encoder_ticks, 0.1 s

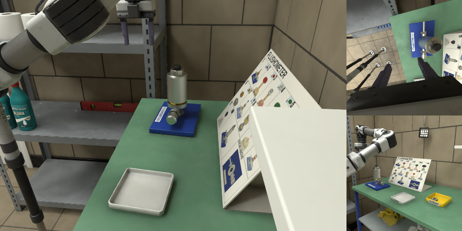R joints 16 116 -71 99 -61 102 1, 581 296 284, 1 1 -100, 100 0 1, 70. Torso joints 564. Base. Camera 786 -557 477, -10 88 -47, 99 11 -1
2228,3372,1236,3178,1354,3205,2056,70,564,0,0,2048

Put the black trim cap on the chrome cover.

2230,3375,1242,3190,1364,3204,2069,70,564,0,0,2048
